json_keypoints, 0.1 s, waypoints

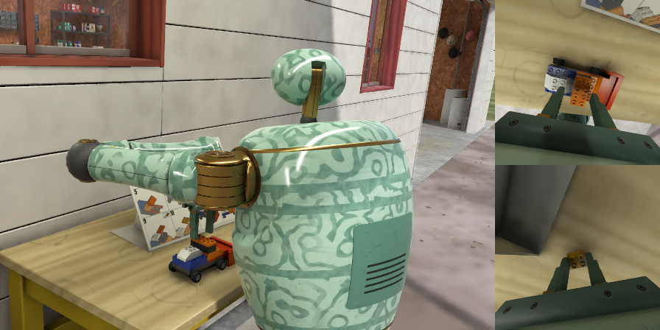R 654 -274 35, 1 -1 -100, 81 -58 1, 31. L 353 117 109, 1 0 -100, 27 -96 0, 48. Base. Camera -621 733 590, 77 -59 -25, -59 -80 8
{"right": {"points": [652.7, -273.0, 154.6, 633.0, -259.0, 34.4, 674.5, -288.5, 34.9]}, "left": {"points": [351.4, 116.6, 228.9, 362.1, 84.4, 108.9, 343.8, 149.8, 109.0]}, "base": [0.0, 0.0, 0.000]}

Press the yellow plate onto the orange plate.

{"right": {"points": [609.9, -251.8, 173.9, 594.4, -242.2, 53.8, 625.6, -263.8, 54.1]}, "left": {"points": [352.4, 156.2, 250.4, 363.5, 123.7, 130.5, 344.7, 189.0, 130.4]}, "base": [-0.1, 0.0, 0.000]}
